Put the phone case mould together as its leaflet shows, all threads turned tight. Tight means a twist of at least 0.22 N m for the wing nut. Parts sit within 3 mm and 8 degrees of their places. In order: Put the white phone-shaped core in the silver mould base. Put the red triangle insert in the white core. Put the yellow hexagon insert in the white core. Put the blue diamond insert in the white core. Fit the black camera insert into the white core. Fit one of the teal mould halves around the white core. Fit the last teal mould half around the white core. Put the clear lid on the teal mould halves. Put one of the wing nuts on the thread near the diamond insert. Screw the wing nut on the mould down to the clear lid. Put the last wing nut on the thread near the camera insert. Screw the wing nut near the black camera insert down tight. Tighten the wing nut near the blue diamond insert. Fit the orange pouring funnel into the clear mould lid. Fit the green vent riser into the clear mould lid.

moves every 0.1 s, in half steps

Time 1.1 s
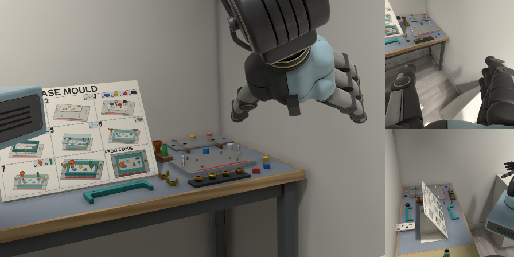C512 R539528426525551582597487479152t500408676i530590678m500590678r470590678e469390384

hold
hold
B502500498
B505500496
B507500493
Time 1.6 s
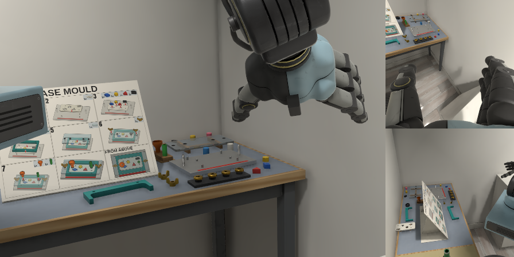C512 R539528426525551582597487478152t500408676i530590678m500590678r470590678e469390384

B508500491
B509500490
B510500490
B511500490
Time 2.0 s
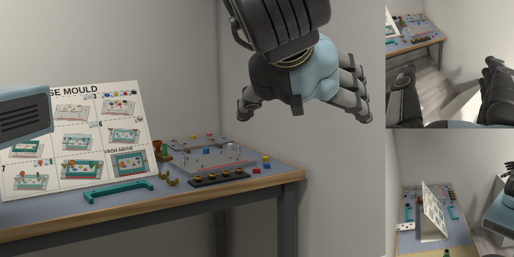C512 R541528426527551581596487476152t500408676i530590678m500590678r470590678e469390386

B511500490
B510500490
B508500492
B506500494
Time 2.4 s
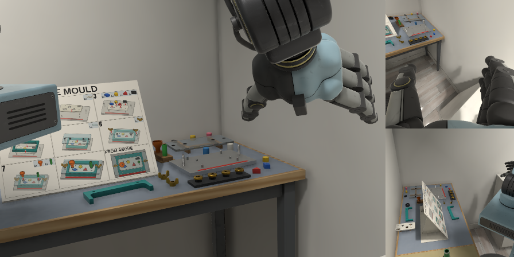C512 R543528426529551581595487473152t500408676i530590678m500590678r470590678e470390388

B504500496
hold
hold
hold
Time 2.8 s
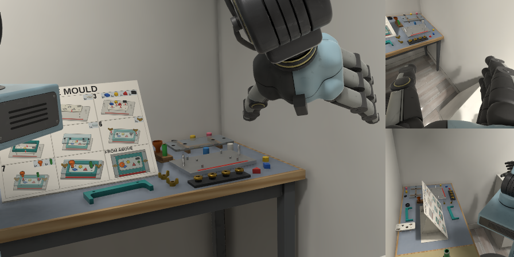C512 R543528426530551580595487473152t500408676i530590678m500590678r470590678e471390388

hold
hold
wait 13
B500500498
B500500495
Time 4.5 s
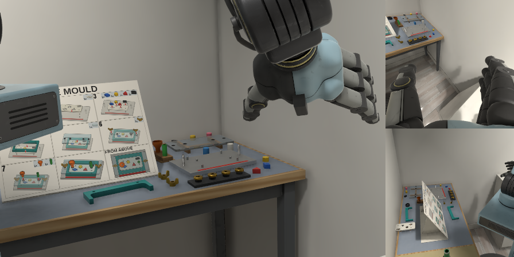C512 R543528425530551580595487473152t500408676i530590678m500590678r470590678e470390388

B500500492
B500500493
hold
hold
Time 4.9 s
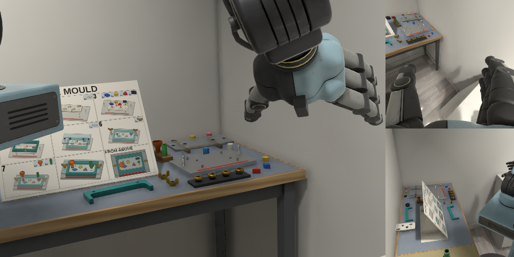C512 R543528423531551580595487471152t500408676i530590678m500590678r470590678e470390387

hold
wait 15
R495498508499498498500t500502500i500498500m500498500r500498500
R491498520495496496500t500505500i500495500m500495500r500495500
R483496540491492494500t500508500i500492500m500492500r500492500
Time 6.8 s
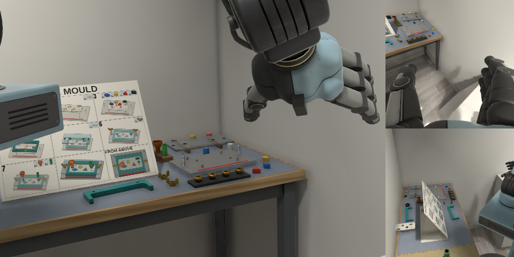C512 R543528424531552580595486472152t500409676i530589678m500589678r470589678e470390388

R473494558487488491500t500510500i500490500m500490500r500490500
R463492579482484487500t500510499i500490499m500490499r500490499
R456490597479480485500t500509499i500490499m500490499r500490499
R449488613475474483500t500507500i500490500m500490500r500490500
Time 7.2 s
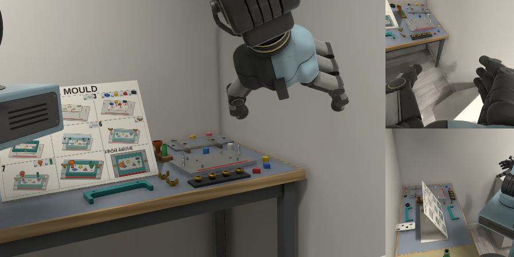C512 R536527439527558577596475485129t500422676i530574678m500574678r470574678e464384397

R446488623475470483500t500506500i500490500m500490500r500490500
R442488628475468483500t500506500i500489500m500489500r500489500
R442488628475468483500t500507499i500489500m500489500r500489500
R442488628478468484500t500508499i500489500m500489500r500489500
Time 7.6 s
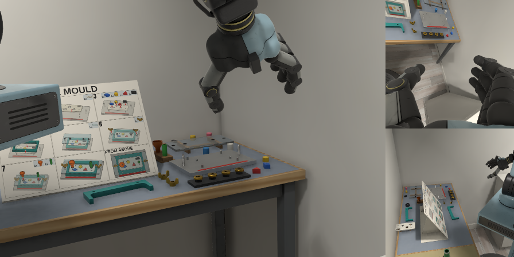C512 R524525464520568570592463510108t500429676i530561678m500561678r470561678e454376412

R441488626478466484500t500509500i500495500m500495500r500495500
R440486624479464482500t500509500i500495500m500495500r500495500
R436486622480462480500t500510500
R432486620481458474500t500501500i500498500m500498500r500498500
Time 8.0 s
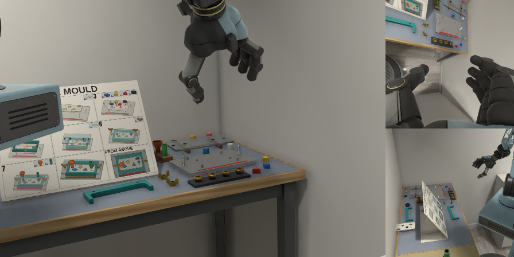C512 R511522489512576563581455538092t500439676i530554678m500554678r470554678e445372424

R427486616481456470500t500510500i500492500m500492500r500492500
R419484611483452466500t500501500i500499500m500499500r500499500
R413484608483448463500t500504500
R411484605482446461500
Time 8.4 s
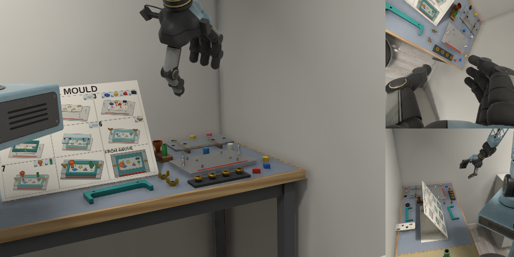C512 R498520509511581557556447564084t500443676i530551678m500551678r470551678e434369431

R414484603482448461500t500502500
R430486583487456468500e475496516
R447490562490466478500e489498509
R461492546494474483500
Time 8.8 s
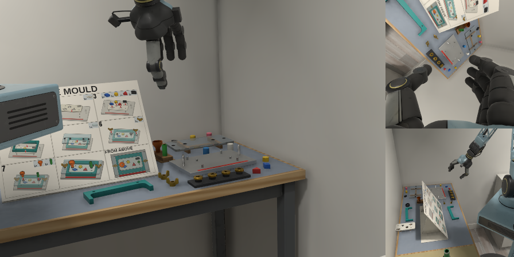C512 R481517529513585552515447583084t500445676i530552678m500552678r470552678e428368435

R461492546494476483500
R460492545493476485500
R467494538494480487500
R476494532494482490500
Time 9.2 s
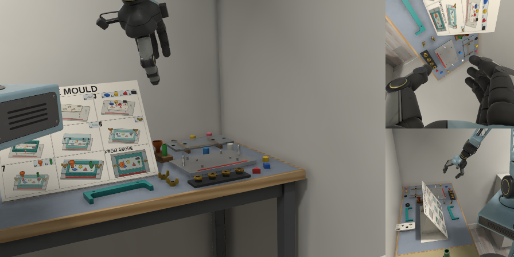C512 R473516538514585550495450587084t500445676i530552678m500552678r470552678e426368439

R474494531494484490500
R473494532494484490500e489500516
R473494532495484489500e491500515
R475494531495482489500e489500516
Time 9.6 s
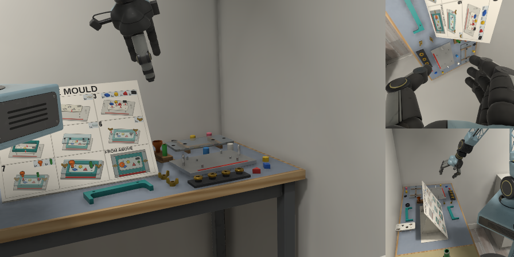C512 R468515544515586548482455587084t500445676i530552678m500552678r470552678e423368442

R470496531492480488500e486502519
R467498533491480489500
R467496533491480489500
R467496533494480490500
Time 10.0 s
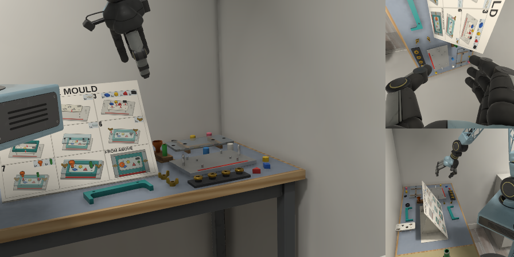C512 R461514550515588545467461586084t500445676i530552678m500552678r470552678e420368447

R467498533494480490500e496502519
R463498538491476489500e500504522
R444496553484464486500e497506533
R419496566479452482500e494510546
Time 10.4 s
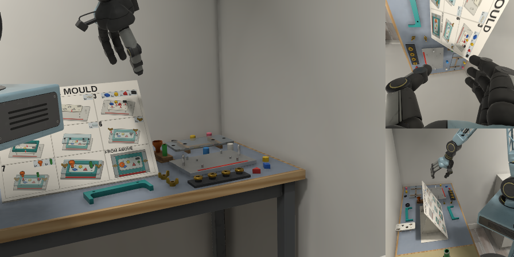C512 R455514557514589543452469582084t500445676i530552678m500552678r470552678e419369452

R403500574476444482500
R397504576474440486500
R392504576474436488500
R389504578473434491500
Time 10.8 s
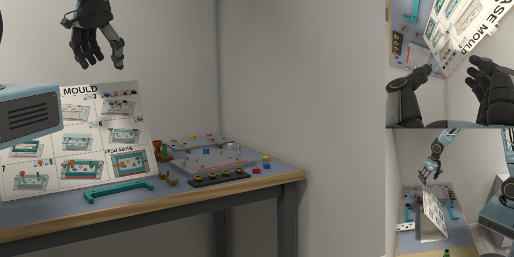C512 R432514573510595530417491556084t500445676i530552678m500552678r470552678e420373464

R389508576475434495500
R393512571476436496500
R399520565480438499500
R404530562481442500500
